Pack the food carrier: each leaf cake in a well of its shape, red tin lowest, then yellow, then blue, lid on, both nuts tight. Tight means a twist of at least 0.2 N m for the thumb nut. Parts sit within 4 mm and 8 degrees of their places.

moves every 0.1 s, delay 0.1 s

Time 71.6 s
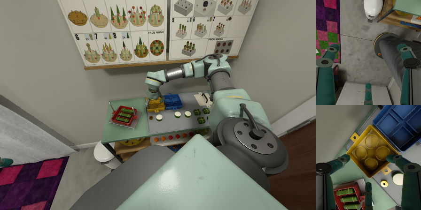C549 R495633381495594533539533414097t500443646i549528647m451528646e565556355 L393574250500600500564500577142t500582647i571459647m429459647e370532186 E461548

hold
R501499499
hold
hold
hold
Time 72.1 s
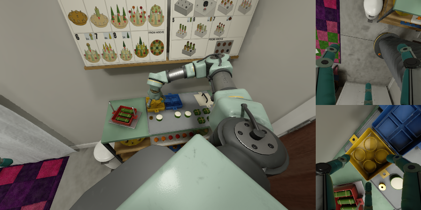C549 R497634381494594534540533415097t500443646i549528647m451528646e567556355 L393574250500600500564500577142t500582647i571459647m429459647e370532186 E461548

hold
R499499499
hold
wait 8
R500502502498500500500
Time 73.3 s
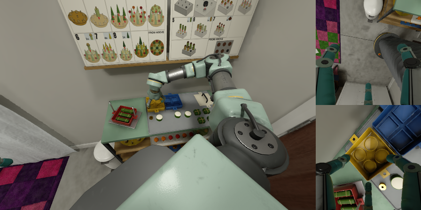C549 R496634381494594534540533415097t500443646i549528647m451528646e566556355 L393574250500600500564500577142t500582647i571459647m429459647e370532186 E461548

R500507505495500500500
R499516510490500499500
R499524513485500498500
R499527512483500497500
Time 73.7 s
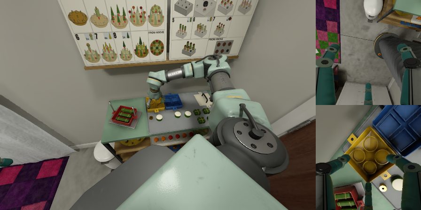C549 R496637384495596527541526412097t500443646i549528647m451528646e565557355 L393574250500600500564500577142t500582647i571459647m429459647e370532186 E461548

R499524509483500497500
R499518504486500498500
R500512502490500499500t500496500i504502500m497502500
R500506500t500488500i511506500m489506500
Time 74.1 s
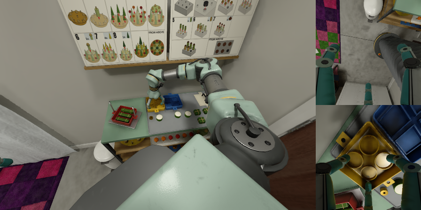C549 R496645386499600509541509409097t500443646i549528647m451528646e558561356 L393574250500600500564500577142t500582647i571459647m429459647e370532186 E461548

R501502499498500500500t500485500i516509500m485509500
R501501499t500488500
R501501499t500488499i513508498m488506499
Rt500486498i514509496m487507497
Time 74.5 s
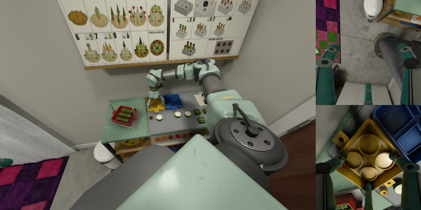C549 R496647386499600505541505409111t500436648i555531649m445532649e556562356 L393574250500600500564500577142t500582647i571459647m429459647e370532186 E461548

Rt500482497i515510496m485508497
Rt500481496i517510495m483509496
Rt500480495i519511494m481510495
Rt500479494i520512493m480511493
Rt500478493i521513491m478512491
Rt500477493i523514490m476513490
R501500499502500499500t500476492i524515489m475514489
R502495498505500500500t500475492i526516488m473516488
R502484494510500501500i528517487m471517487
